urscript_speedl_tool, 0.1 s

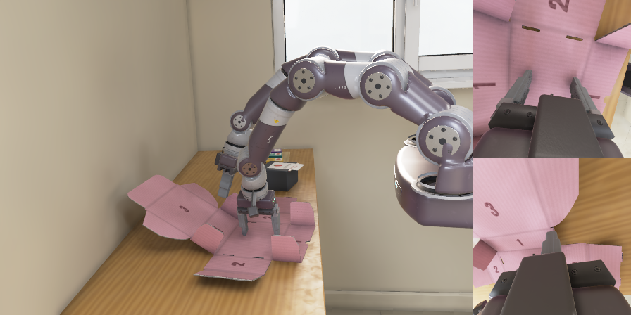R -65 466 1374, -31 95 -2, 29 12 95, 0. L 36 536 1246, 9 96 28, 96 0 -30, 79. Base. Camera 554, -1 25 97, 100 6 0

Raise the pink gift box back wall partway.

speedl(in_tool([-0.097, -0.005, -0.055, 0.00, 0.00, 0.00]), a=5) # right
rq_move(255) # right
speedl(in_tool([0.000, 0.000, 0.000, 0.00, 0.00, 0.00]), a=5) # left
rq_move(39) # left
set_base([0.000, 0.000, 0.00])
